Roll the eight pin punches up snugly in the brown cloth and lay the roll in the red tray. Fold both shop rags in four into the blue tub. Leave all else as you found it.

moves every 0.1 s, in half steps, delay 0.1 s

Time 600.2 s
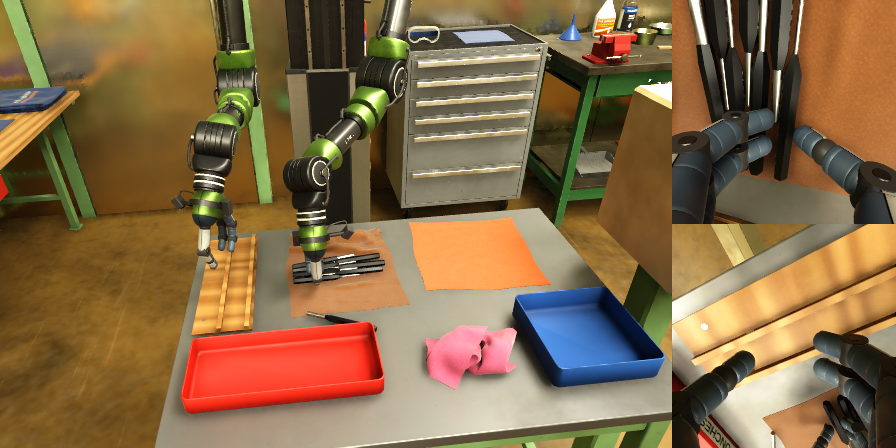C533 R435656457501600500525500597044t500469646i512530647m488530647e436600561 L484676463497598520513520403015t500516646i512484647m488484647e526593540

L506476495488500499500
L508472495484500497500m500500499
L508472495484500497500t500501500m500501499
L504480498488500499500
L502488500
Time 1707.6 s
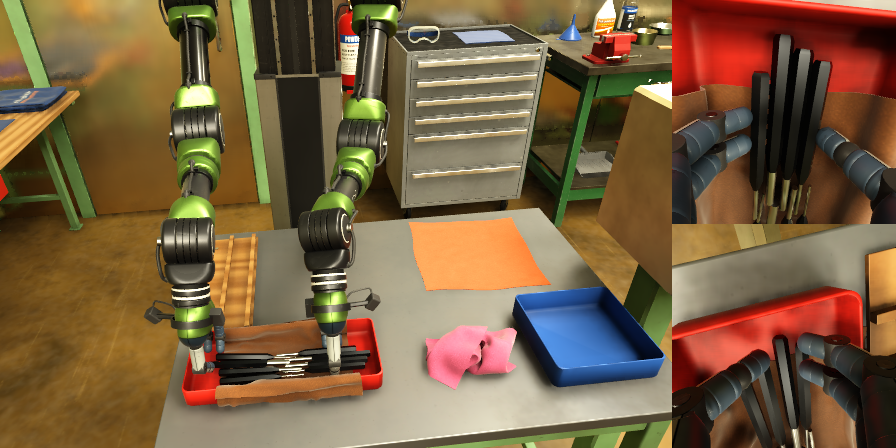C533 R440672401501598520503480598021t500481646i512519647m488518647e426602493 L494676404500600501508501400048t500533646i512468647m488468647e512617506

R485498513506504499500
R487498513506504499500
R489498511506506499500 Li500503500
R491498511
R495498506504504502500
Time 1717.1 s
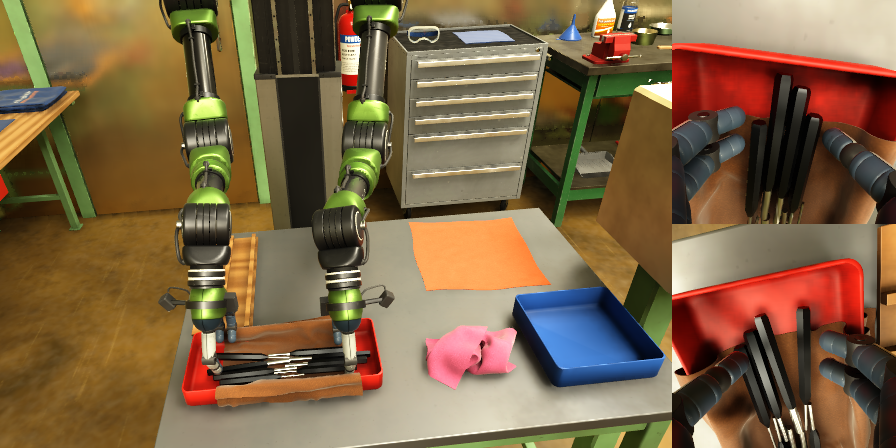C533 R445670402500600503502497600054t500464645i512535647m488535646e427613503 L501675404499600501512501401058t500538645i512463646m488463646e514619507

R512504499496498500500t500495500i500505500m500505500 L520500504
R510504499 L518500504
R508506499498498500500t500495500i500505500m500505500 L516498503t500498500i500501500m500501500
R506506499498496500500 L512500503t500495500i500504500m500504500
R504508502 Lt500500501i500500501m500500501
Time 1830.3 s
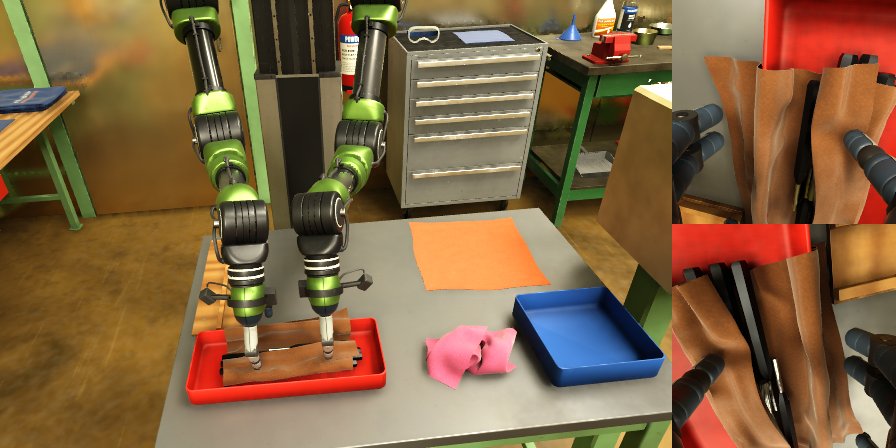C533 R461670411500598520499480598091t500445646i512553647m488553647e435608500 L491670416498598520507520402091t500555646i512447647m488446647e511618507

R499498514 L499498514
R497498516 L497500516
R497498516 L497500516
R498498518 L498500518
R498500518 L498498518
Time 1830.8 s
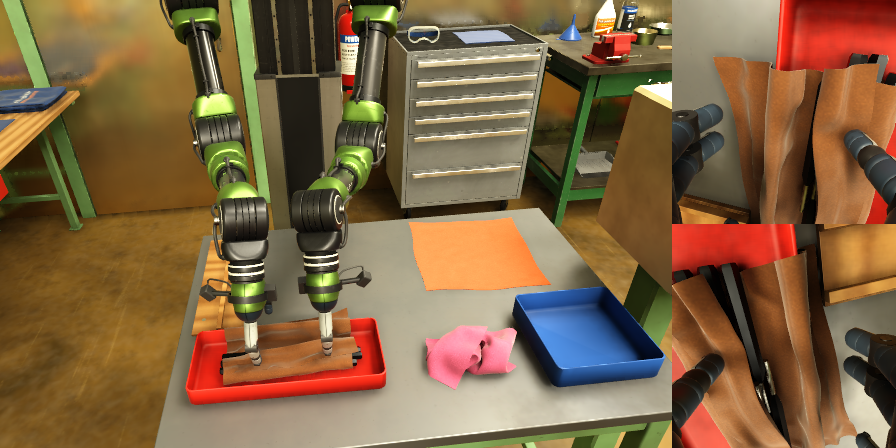C533 R460670414500598520499480598091t500445646i512553647m488553647e434610502 L491670419499598520507520402091t500555645i512447647m488446647e511619509

R498498518 L498498518
R498498518 L498498518
R498498520 L498498518
R498500518 L498498518
R497498516 L499498516
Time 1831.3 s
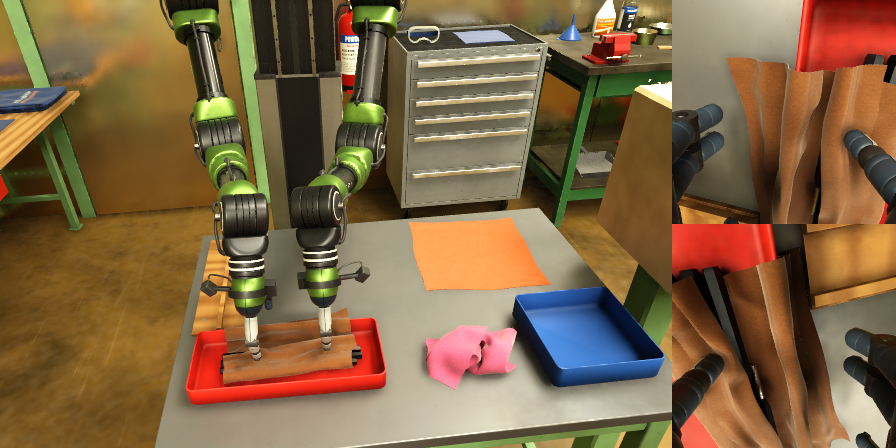C533 R460670417500598520499480598091t500445646i512553647m488553647e433614505 L490670422499598520507520402091t500555645i512447647m488446647e511621511

R497498514 L499500516
R497498514 L499500512
L499500510
R499498508 L499498508
hold
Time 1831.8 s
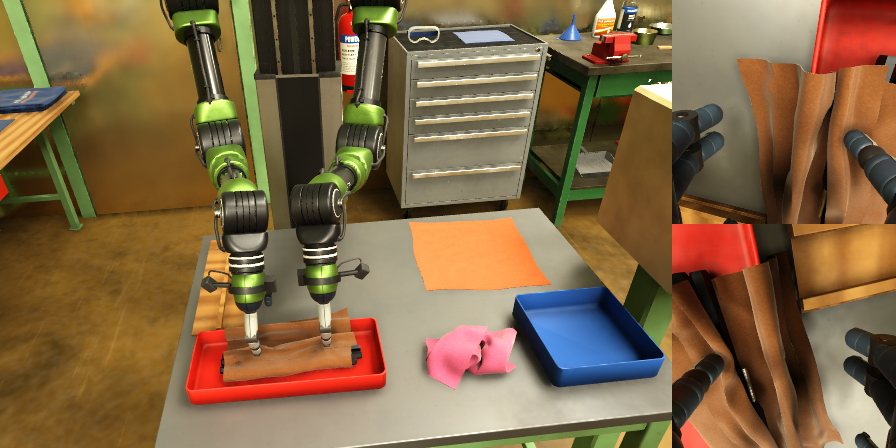C533 R459670419500598520499480598091t500445646i512553647m488553647e433616508 L490671424499598520507520402091t500555645i512447647m488446647e511623514

hold
hold
R500494502 L498494502498500500500
R502490504498500500500 L498490502
R502482504 L498482502
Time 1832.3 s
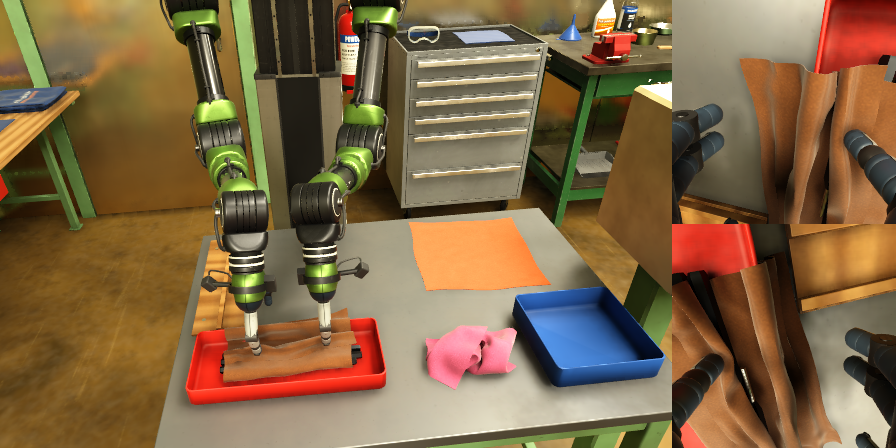C533 R459670419500598520499480598091t500445646i512553647m488553647e433616508 L490670424498598520507520402091t500555645i512447647m488446647e511623514

R505478506t500501500i500499500 L498476502498500500500t500499500
R505476506498500500500 L498474502m500501500
R503478508498500500500t500503500i500498500m500498500 L498476502t500497500i500502500m500503500
R503480508496500500500t500504500i500497500m500497500 L498480504496500498500t500496500i500503500
R501484508496500500500t500503500i500497500 L496484504
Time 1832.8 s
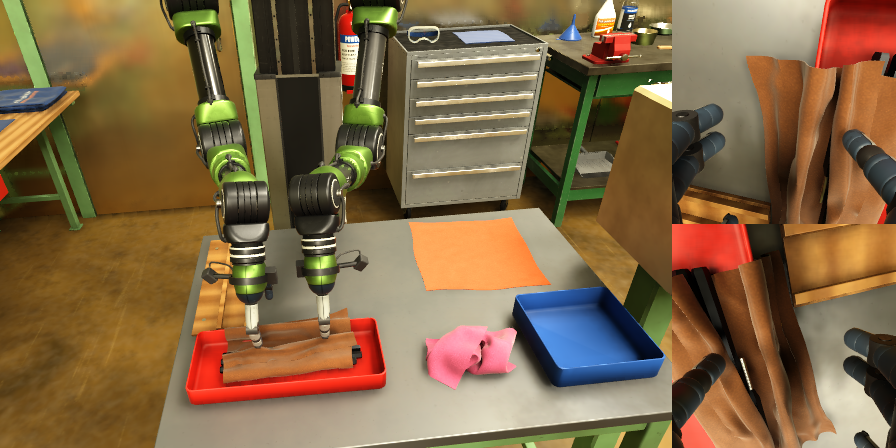C533 R460666420500598519499481598088t500447646i512552647m488553647e433616509 L490666424498598519507519402088t500553645i512447647m488448647e511623514

R499486510496500500500t500503500m500498500 L497486508494500499500t500497500i500502500m500502500
R499488512496500500500t500507500i500494500m500494500 L497488510t500493500i500505500m500506500
R497488512494500501500t500501500i500499500m500499500 L499490512494500501500t500499500i500501500m500501500
R497490512t500505500i500495500m500496500 L499490514t500495500i500504500m500504500
R497492514494500501500t500501500i500498500m500497500 L499492514494500501500t500499500
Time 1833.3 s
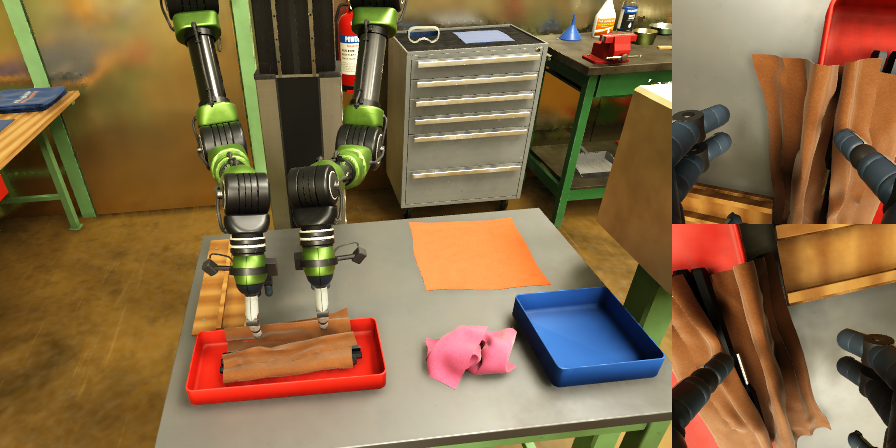C533 R460664422500599516499484599078t500452646i512548647m488548647e433618511 L489664426499599515507515401079t500548645i512452647m488452647e511624516

R497494514t500504500i500497500 L497492516t500497500
R497494514494500499500t500502500i500497500m500497500 L497496516494500499500t500492500i500506500m500506500
R497496516494500499500t500503500 L497496516t500496500i500505500m500505500
R495498516t500508500i500494500m500494500 L497498516494500499500i500502500m500502500
R497498516496498500500t500504500 L498498518t500494500i500505500m500505500
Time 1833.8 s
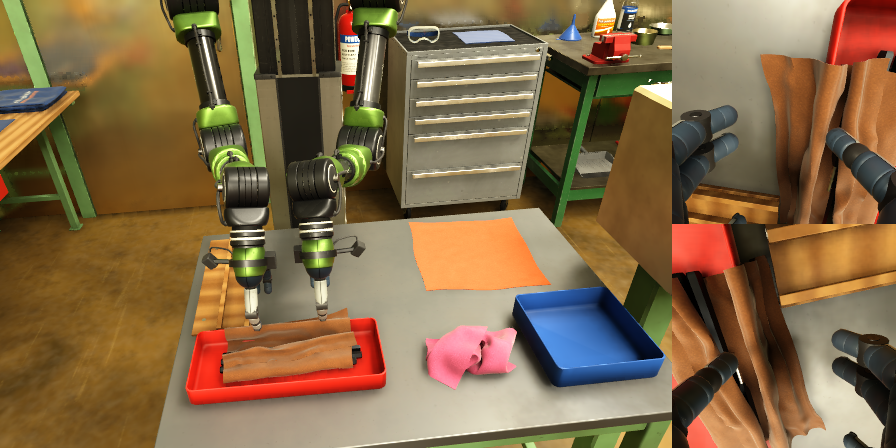C533 R460663424500599512499488599070t500457646i512543647m488544647e432621515 L489663428499599512508512401066t500541646i512458647m488458647e511626520

R496502518496498500500i500498500m500498500 L498502520496500500500t500498500i500501500m500501500
R496502520t500505500i500495500m500495500 L498502520496500500500t500494499i500505499m500505499
R496504522496500500500t500502500i500499500m500499500 L496506522496500500500t500499500i500501500m500501500
R496506524496500500500t500506499i500495499m500495499 L496506522496498500500t500495500i500504500m500504500
R496508526496500500500t500501500i500499500m500499500 L496506522496498500500t500500501
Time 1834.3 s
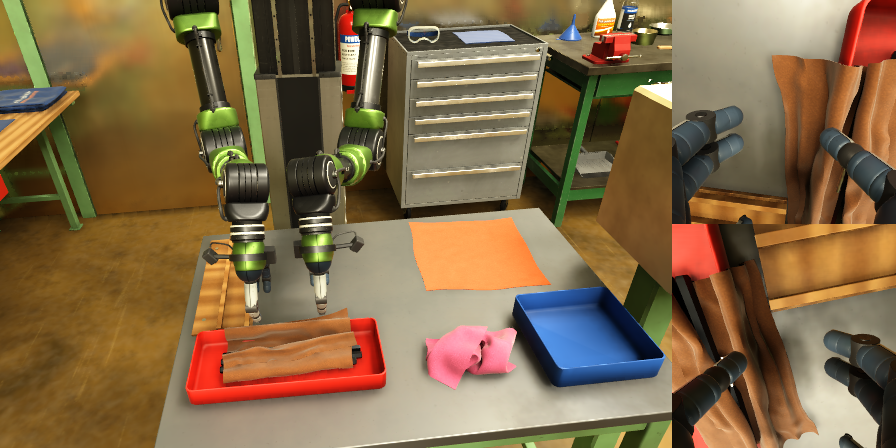C533 R459664428500600509499491600058t500463646i512538647m488538647e431624519 L488664432499600509508509401058t500536645i512461646m488462646e512629524

R496508524494498501500t500505500i500496500m500496500 L496508522496498498500t500497500
R496508524t500501500 L498508522496500498500t500492498i500506499m500506499
R496506522496498500500t500503500 L498508520496500498500t500497500i500505500m500505500
R496506520496500498500t500507498i500494499m500494499 L498506518496500500500i500501500m500501500
R497506516496500498500t500503500i500495500m500495500 L497504516496500500500t500496500i500503500m500503500
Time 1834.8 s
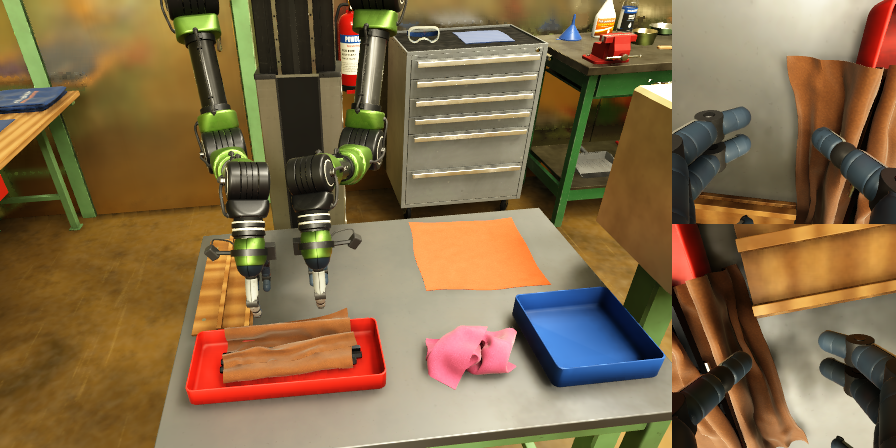C533 R458665432500600506498494600049t500468645i512534646m488534646e429628525 L488665436500600506508506401046t500530645i512468646m488468646e513631529

R497506514496500500500i500499500m500499500 L497504512496498500500t500499500i500501500m500501500
R499504510496500500500t500504500i500497500m500497500 L497504510496498500500t500495499i500504500m500505500
Rt500501500i500499500m500499500 Lt500502500m500502500
Rt500499500 Li500502500
Rt500497501
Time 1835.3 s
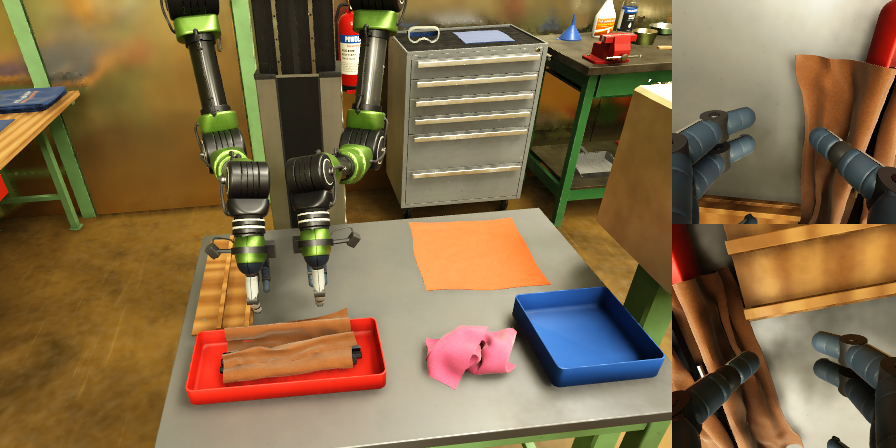C533 R458666434500600504498496600040t500472645i512529646m488530646e428629528 L487666437499600503509504400041t500529645i512471646m488471646e513632532

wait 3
Rt500498500i500502501m500502501 Lt500502500i500498500m500498500
R500500504498500500500t500496500i500505501m500504501 L502500504498500498500t500504500i500496500m500495500
Ri500504500
R503502506t500497500i500503500m500503500 L502502504t500504500i500496500m500496500
R503504506498500500500t500496500i500503500m500503500 L502504504498500500500t500503500i500496500m500497500
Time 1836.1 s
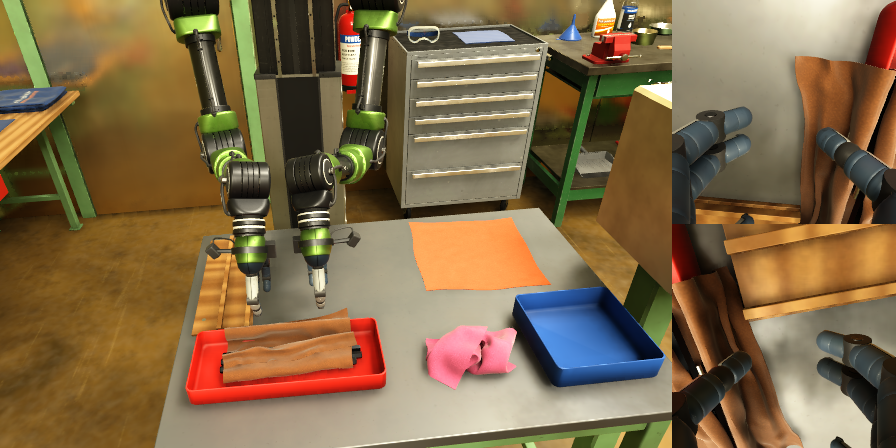C533 R458667434500600503498497600049t500466646i512533647m488533647e428630529 L488666438500600503509503400049t500534645i512468646m488467646e513633533

R503506506i500503500m500503500 L502506504t500504500i500495500m500496500
R503506506498500500500t500496500i500504500m500504500 L502508504498500500500t500504500m500496500
R505508506t500497500i500504500 L502508504t500504500i500496500m500496500
R505508506498500500500t500496500i500504500m500504500 L503510506498500500500t500504500i500497500m500496500
R505510506i500504500m500504500 L505510506t500504500i500496500m500496500
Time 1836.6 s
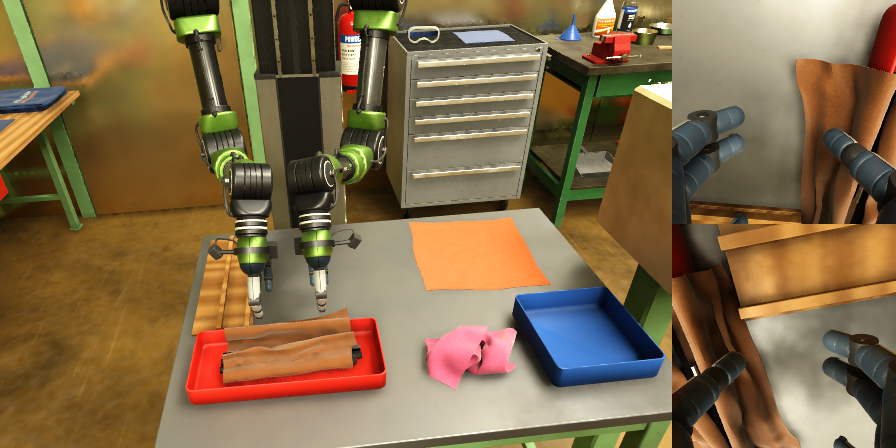C533 R459668435500600502498498600059t500461646i512538647m488537647e428630530 L488668438500600502509502400060t500539645i512462646m488462646e514633534

R503510506496500500500t500496500i500504500m500505500 L504510504498500500500t500504500i500496500m500496500
R503510506t500496500i500504500 L502508504t500504500i500496500m500496500
R501510506t500495500i500504500m500504500 L502510504496500500500i500496500m500496500
R500510504t500497500 L500510504
R500510502i500502500 L500510502
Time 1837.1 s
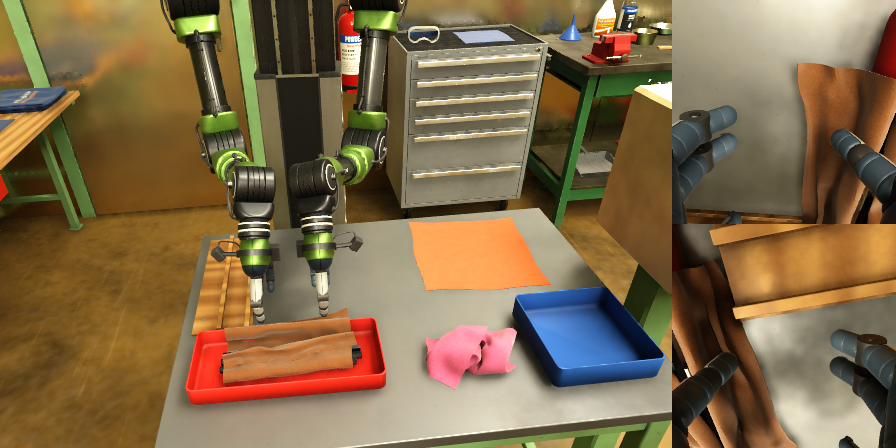C533 R459670435500600500498500600071t500455646i512543647m488543647e428631532 L489670438500600500509500400071t500545645i512457646m488456646e514634535

R500510502t500499500i500502500m500502500 L500510502500500500500t500501500
R500512502 L500512500
R500514502502500500500 L500514500502500500500
R500516500 L500516500
R500516500t500499500 L500516502502500500500t500501500i500499500m500499500
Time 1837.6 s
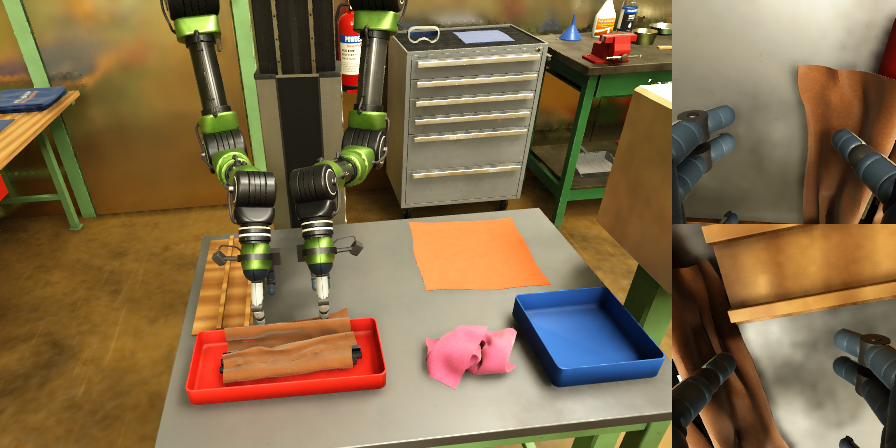C533 R459673436500600501498499600074t500454646i512545647m488545647e428631532 L489673438500600500509500400073t500545645i512456646m488456646e515634536

R500516500 L500516502
R500514502502500500500 L500516502502500500500
R500514502 L500514500
R500512500t500499500i500501500m500501500 L500512500502500500500t500501500i500499500m500499500
R500510500502500500500 L500508500
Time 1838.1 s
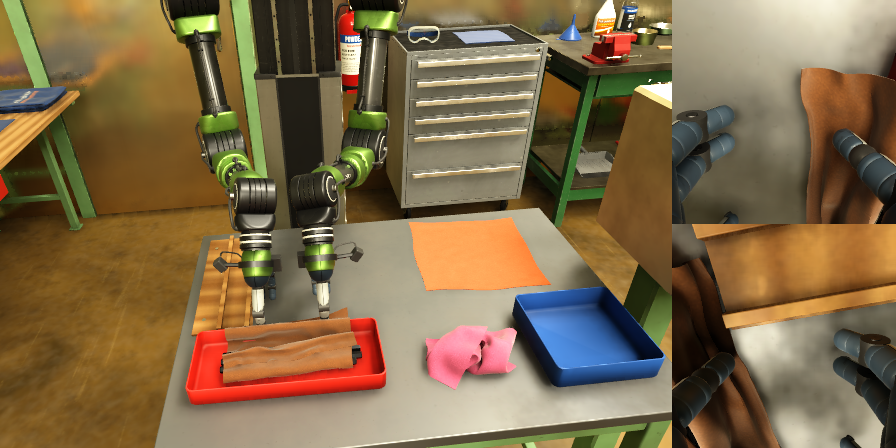C533 R459676435500600502498498600075t500453646i512545647m488545647e428631532 L489676438500600502509502400074t500546645i512455646m488455646e515634536

R500506500t500500499i500499500 L500506502502500500500t500499500i500501500m500501500
Rt500505500i500496500m500497500
R500502502t500503500i500497500m500498500
Rt500503500 L500500500t500495500i500504500m500504500
Rt500508499i500495499m500495499 Lt500496500
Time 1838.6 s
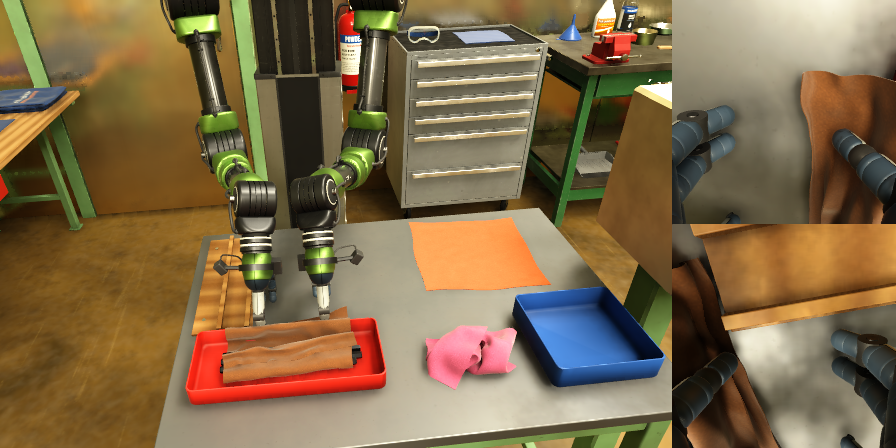C533 R459677435500600503498497600071t500456645i512543647m488544647e428631531 L489677438500600503509503400073t500545645i512456646m488455646e515634535

R498502502502500500500t500501500i500499500m500500499 Lt500495500i500504500m500504500
Rt500506500i500495500m500496500 Lt500498500m500503500
Rt500500501i500499500m500498500 Lt500496500i500503500m500503500
Rt500501500i500497500m500496500 Lt500498500i500503500m500503500
Rt500504500i500498500 L498500502502500502500t500496500i500503500m500503500
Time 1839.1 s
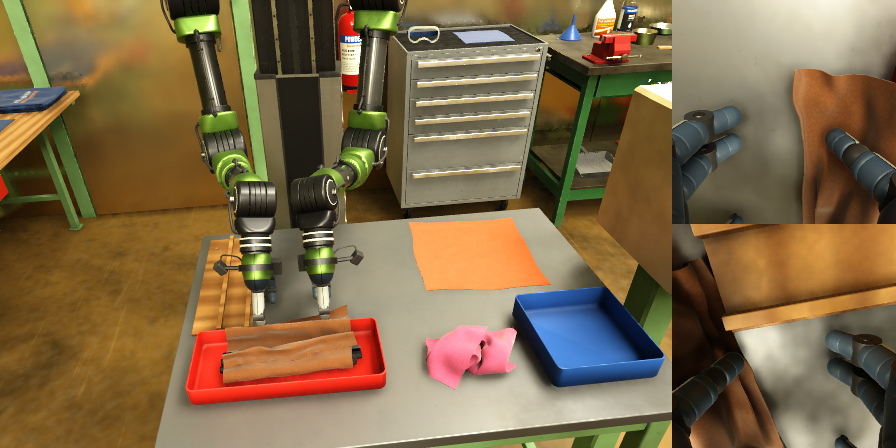C533 R459677435500600503498497600062t500461645i512539647m488540647e428631531 L489678438500600503509503400062t500540645i512461646m488461646e515633535

R498502500t500502500i500497500m500497500 Lt500498500i500503500m500503500
Rt500503500 Lt500496500i500503500m500503500
Rt500507499i500494499m500494499 L500502500i500503500m500503500
R498502502502500500500t500501500i500499500m500499500 Lt500497500
Rt500505500i500496500m500496500 Lt500493500i500505500m500505500
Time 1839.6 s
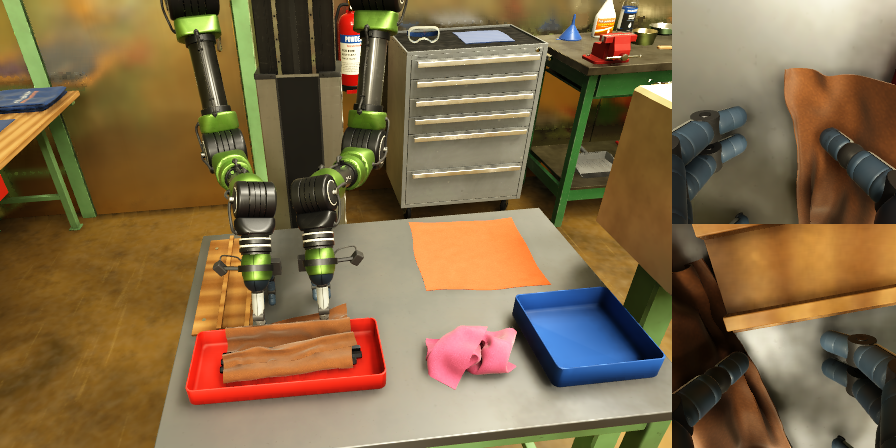C533 R459678435500600503498497600052t500466645i512534646m488535646e428631531 L489677438499600503509504401054t500536645i512465646m488465646e515633535

Rt500500501i500499501 Lt500499500i500501500m500501500
Rt500503500i500498500 Lt500496500i500504500m500504500
Rt500501501i500498500m500497500 Lt500500501i500502500m500502500
Rt500503500i500497500 Lt500497500i500502500m500502500
R498502502502500500500i500497500m500497500 Lt500499500i500503500m500503500
Rt500503500i500497500 Lt500496500i500503500
Rt500508499i500494499m500494499 Lt500500501i500502500
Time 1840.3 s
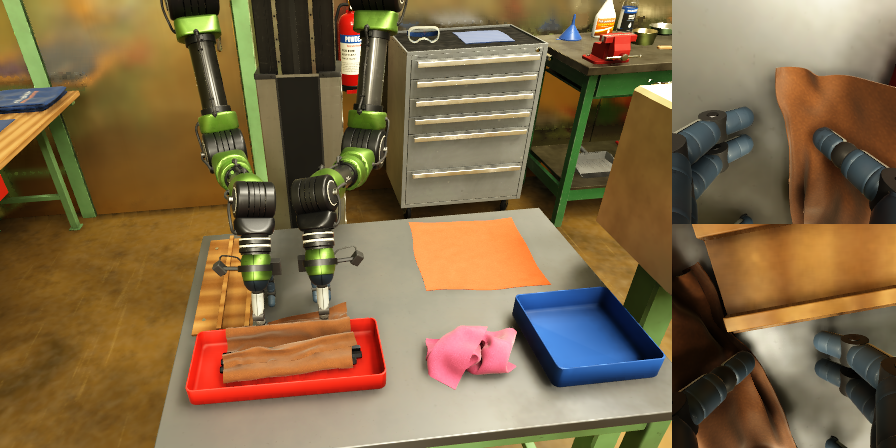C533 R459677435500600503498497600044t500469645i512530647m488530646e428630531 L489678438499600503509503400044t500531645i512470646m488470646e515633535

Rt500502500i500498500m500498500 Lt500496500i500503500m500503500
R500502502t500498501i500501500m500501500 Lt500501500i500500501m500500501
R500502502t500495502m500502501 Li500499500m500499500
Rt500495501 Lt500503501i500499500m500499500
Rt500495501
Rt500495501
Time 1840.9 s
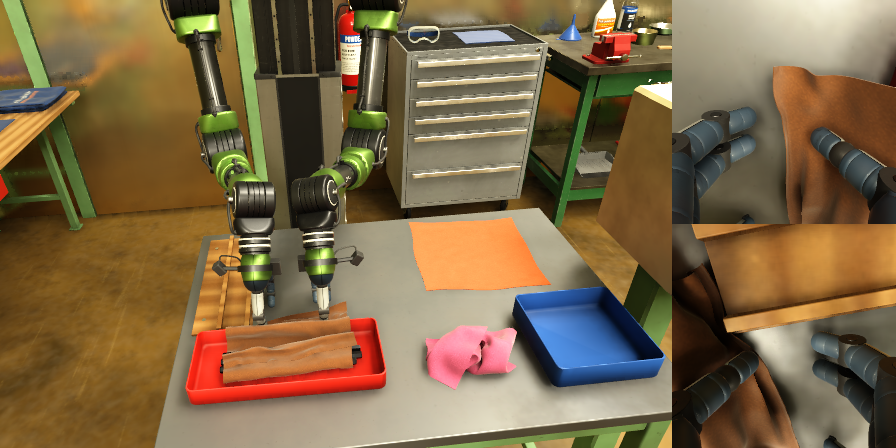C533 R459677435500600504498496600040t500472645i512529646m488529647e428630531 L489678438499600503509503400041t500529645i512471647m488471647e515633535

hold
Lt500502501
hold
Rt500502500i500499500m500498500 Lt500498500i500502500m500502500
R500506500t500508498i500495499m500494498 L500504500t500494499i500505499m500505499
R500506498t500503499i500498500m500497499 L500504498t500497499i500502499m500502499
R500504498t500510498i500492499m500492499 Lt500490497i500507498m500507498
R500502498t500500501i500499501m500500501 L500502498t500499500i500501500m500501500
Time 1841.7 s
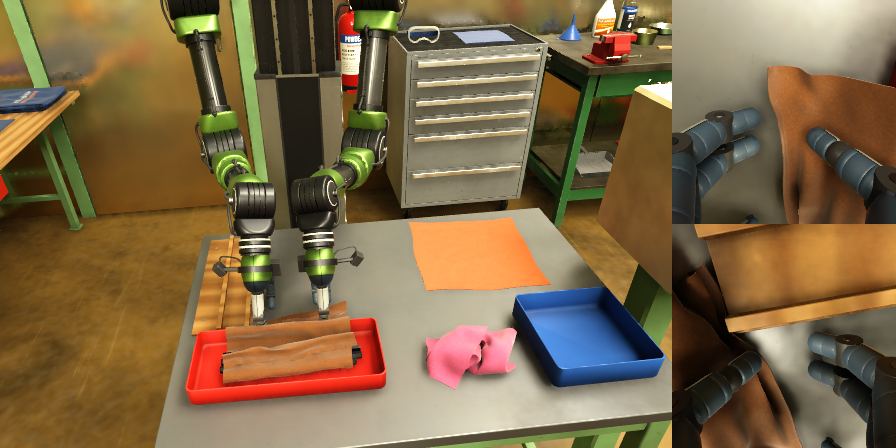C533 R459678434500600504498496600034t500475644i512526646m488525646e428630530 L489678437499600503509503400034t500525644i512474646m488474646e514633535

R500502498t500508499i500493499m500494499 L502500498t500493498i500506499m500506499
R500502498t500498501i500500501m500500501 L502500496t500503502i500498501m500498501
R500502496t500504500i500495499m500495499 Lt500496500i500504500m500504500
Rt500498501i500499500m500500501 L500500496t500502502i500500501m500501501
R500500496t500503500i500495499m500496499 L500500496t500497500i500504500m500504500
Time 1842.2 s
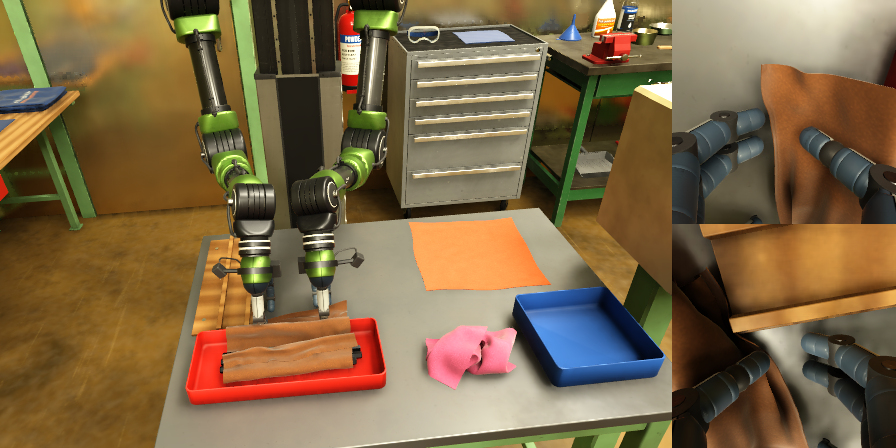C533 R459678433500600504498496600022t500481643i512520646m488520646e428630530 L489678436499600504509504401024t500520644i512478646m488478646e514633534

Rt500498501i500500501m500500501 Lt500502502i500501501m500501501
R500500496t500504500i500496499m500495499 L502500498t500496499i500504499m500504499
Rt500498501i500500501m500499500 L502500498t500488496i500511497m500511497
R500500496t500505499i500494498m500494498 L502502498t500481491i500516494m500516494
Rt500498501i500500501m500500501 L500500496t500483492i500514495m500514495
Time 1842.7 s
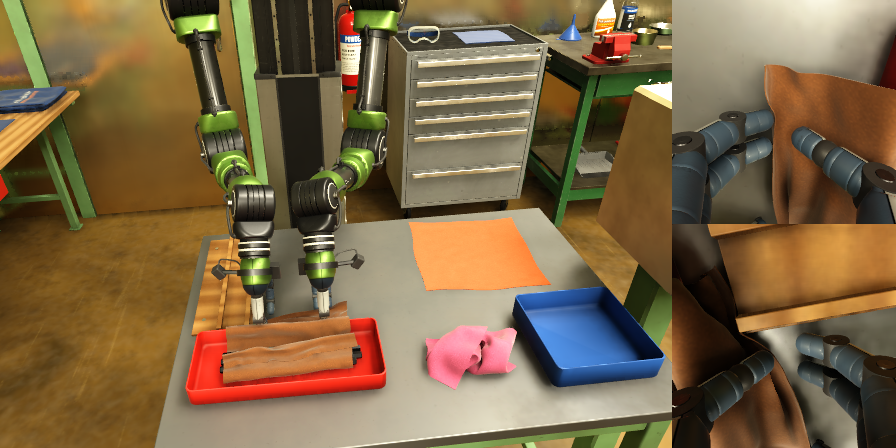C533 R459678433500600504498496600016t500484643i512518646m488517646e428629529 L489678436499600504509504401007t500511642i512486644m488487644e514633533

R500500498t500506498i500494498m500494498 L500498496t500511505i500494503m500493503
R500500498t500496502i500502501m500502501 L500498496t500512507i500493504m500492504
R500500496t500503500i500496499m500496499 Lt500506504i500497502m500497502
R502500496t500498503i500500502m500500502 L500498496t500492497i500506498m500507498
R501500494t500500502i500498501m500498501 L501500494t500501502i500501501m500500501
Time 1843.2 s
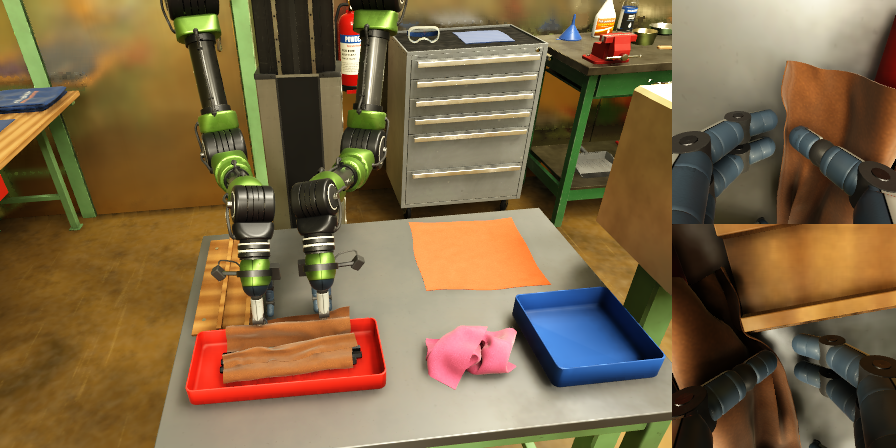C533 R459678432500600504498496600010t500487643i512514645m488514645e428629528 L489678435499600504509504401007t500512643i512487645m488487645e514632532

R499500494t500501502i500497501m500498501 L501498492t500501503i500501502m500501502
R499502494t500502501i500495500m500496500 L501498492t500501503i500501502m500500502
R499502494t500502501i500495500m500495500 Lt500498502i500503501m500503501
Rt500503501i500495500m500495500 Lt500497501i500505500m500505500
Rt500502501i500495500m500495500 L500502500t500496501i500505500m500505500
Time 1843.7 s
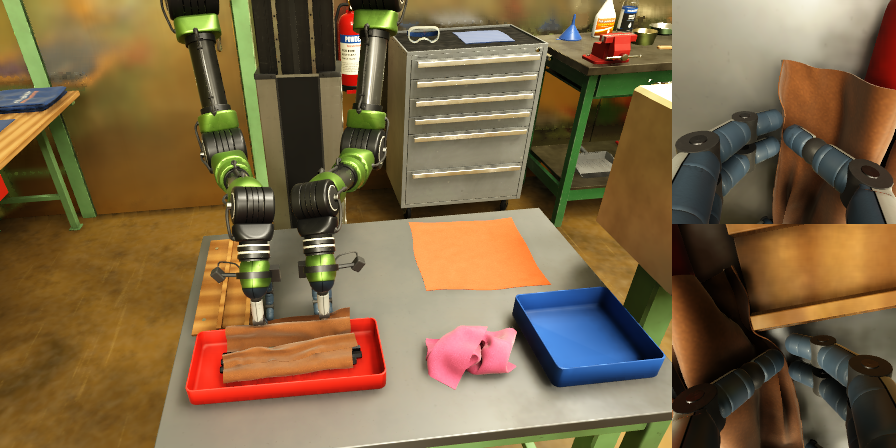C533 R459678430500600504498496600000t500492644i512509647m488510647e429628527 L489678433499600504509504401000t500508645i512491647m488491647e514632531

Rt500503501i500495500m500495500 Lt500495500i500506500m500505500
Rt500503501i500495500m500495500 Lt500495500i500506500m500506500
Rt500504501i500494500m500495500 Lt500499499i500507499m500507499
Rt500502499i500497499m500497499 Lt500492496i500508496m500508496
Rt500511494i500489495m500490495 Lt500482491i500514493m500514493
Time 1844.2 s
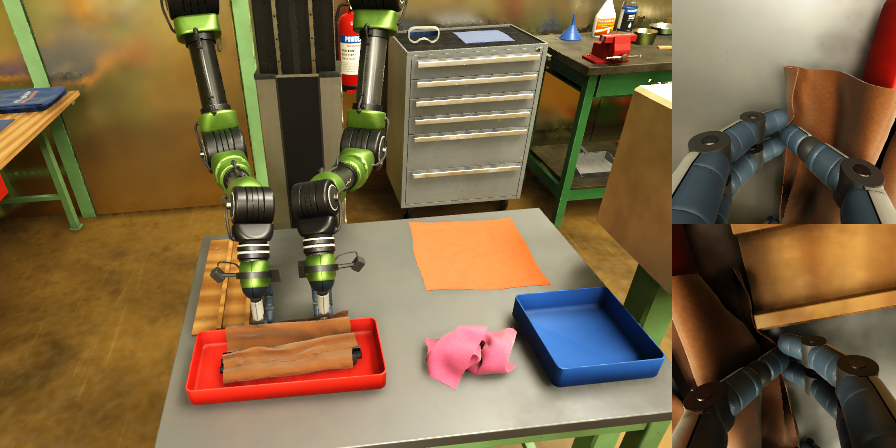C533 R459677430500600504498496600000t500495646i512504648m488505648e429628526 L489677433499600503509504401000t500506646i512495648m488494648e514632530

Rt500520489i500483491m500483492 Lt500475485i500520489m500519489
Rt500523486i500480489m500480490 Lt500475485m500520489
hold
Lm500519490
Rt500520488
R498498504 L500498504
R498496504 L500496504
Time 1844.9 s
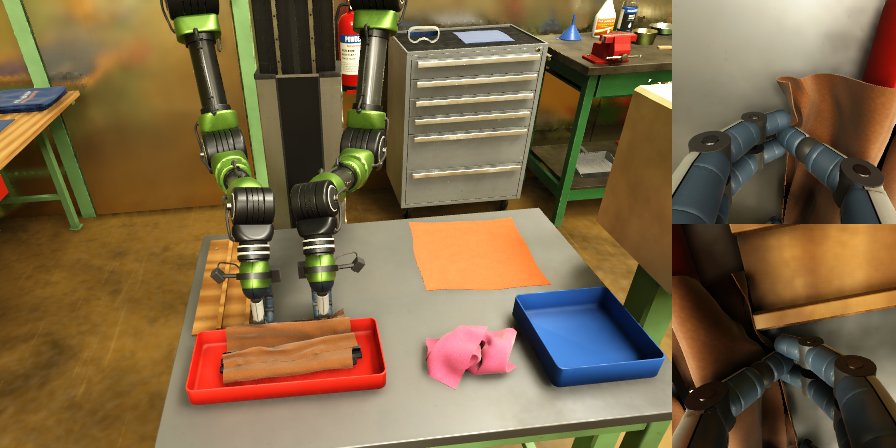C533 R459678430500600504498496600000t500498644i512502647m488502646e429628526 L489678433499600504509504401000t500504645i512496647m488495647e514632530

R498490504 L500490504
R498484504 L500484504
R500478504 L500478504
R500474502 L500476504
R500474502 L500474504t500478487
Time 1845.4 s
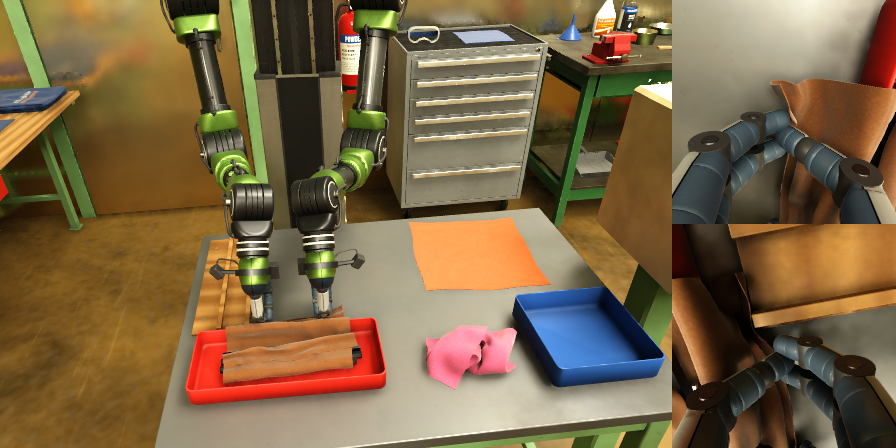C533 R459675430500600504498496600000t500499644i512501646m488501646e429628526 L489675433499600504509504401000t500502645i512496647m488496647e514632531

R500476502 L500476504
R500482504t500496501i500503500m500503500 L500482504
R500486502 L500484502
Rt500497501
R500494502t500508497i500493497m500493497
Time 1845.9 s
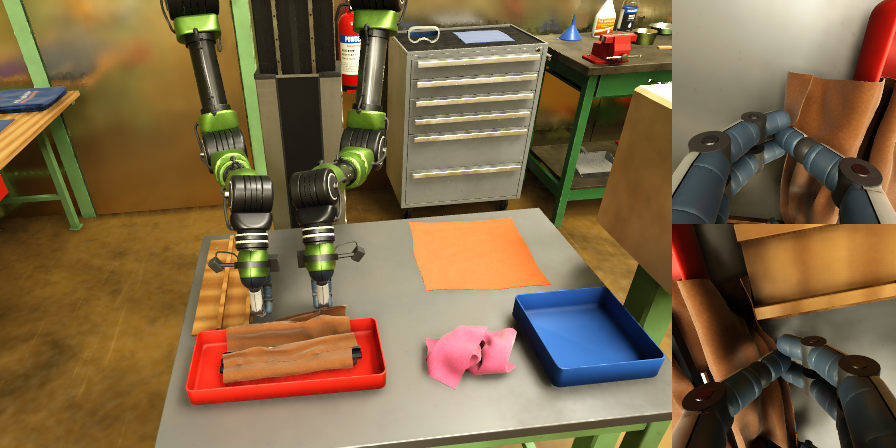C533 R459672430500600504498496600000t500496644i512504647m488504646e429628526 L489672433499600504509504401000t500502644i512496647m488496647e514632530

Rt500506498i500494498m500494498
Rt500501500i500499499m500498499
Rt500498501i500501500m500501500
hold
Rt500499500i500499500m500499500
hold
hold
Ri500499499
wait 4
Rm500499499
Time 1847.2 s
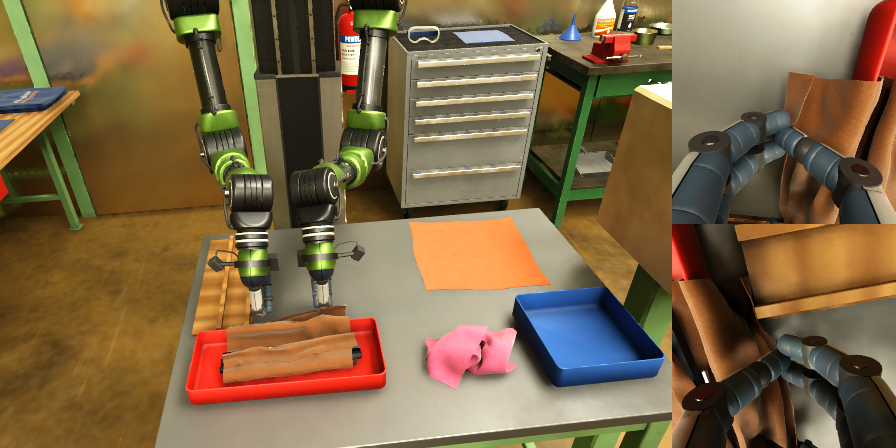C533 R459671430500600504498496600000t500496645i512504646m488504646e429628526 L489671433499600504509504401000t500502644i512496647m488496647e514632530

hold
Rt500501500
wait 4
Rt500499500
hold
hold
Rt500501499i500498499
hold
hold
R498496502 L498496502
R500492502t500501500 L500490500
R500484500 L500484500
R500478498 L500478498
R500472496 L500472498
R500470496 L500468496
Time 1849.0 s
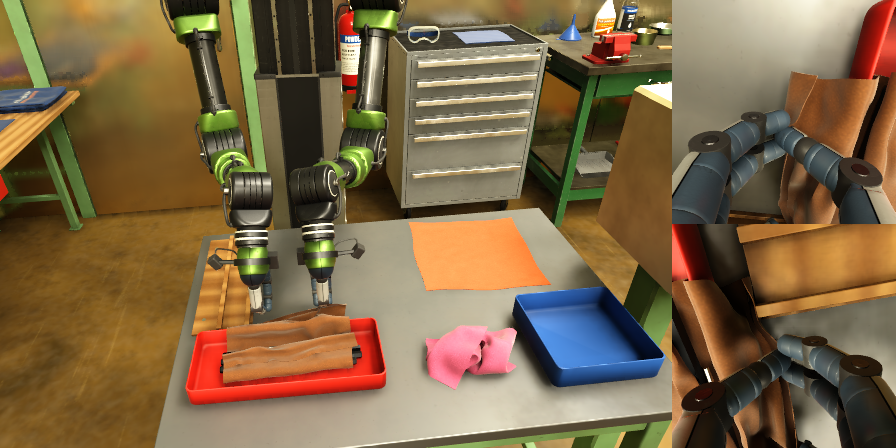C533 R459670430500600504498496600000t500496644i512504646m488504646e429628526 L489670433499600504509504401000t500502644i512496647m488496647e513631530

R500468496 L500468496
R502470498 L500472496
R502476498 L500476498
R500482500 L502482500
hold
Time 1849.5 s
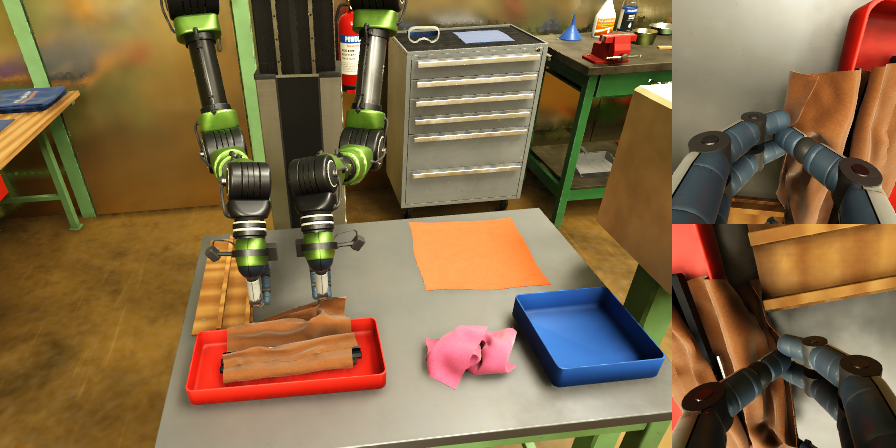C533 R459664429500600504498496600000t500496644i512504646m488504646e430627524 L489664432499600504509504401000t500502644i512496647m488496647e513630528

L500494500
hold
R500498502
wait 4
Rt500500499i500499500 L500496502
R500498502498500500500t500498500i500501500m500501500 L500494502
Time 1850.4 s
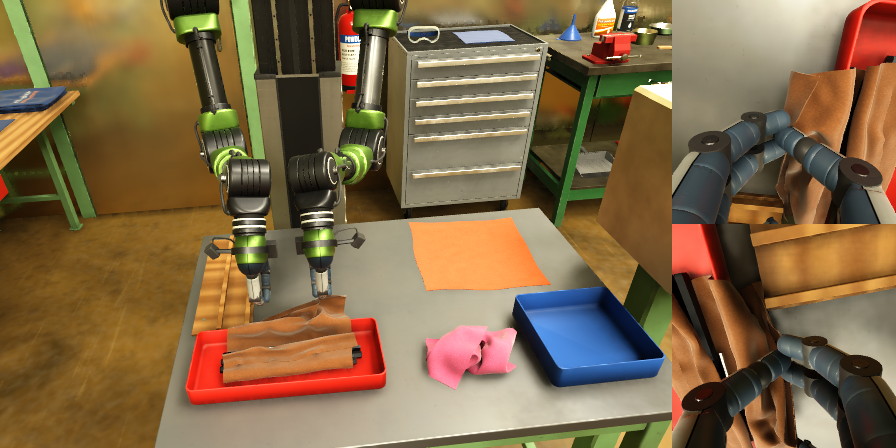C533 R459663429500600504498496600000t500496644i512504646m488504646e430627523 L489663432499600504509504401000t500502644i512496647m488496647e513630527

Rt500489501i500510501m500510501 L500492502
R498496502t500492501i500507500m500507500 L502488500
R498496504498500500500t500487501i500513500m500513500 L502486500
R498496504t500495500i500505500m500505500 L502482500
R498496504498500500500t500490500i500510500m500510500 L500480500
